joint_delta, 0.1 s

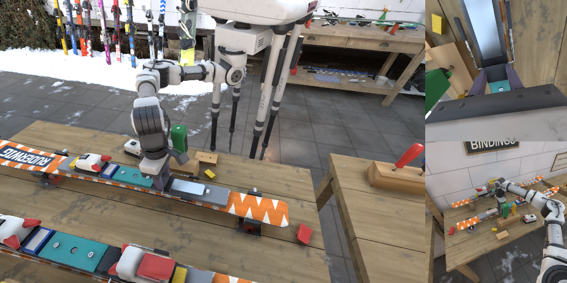R joints 28 99 -85 79 -82 97 -61, 819 123 109, 0 1 -100, 92 38 0, 41. Torso joints 604. Base. Camera 1037 445 604, -61 -41 -67, -58 82 3

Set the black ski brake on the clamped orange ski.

R497500497496500503499513 B500500500
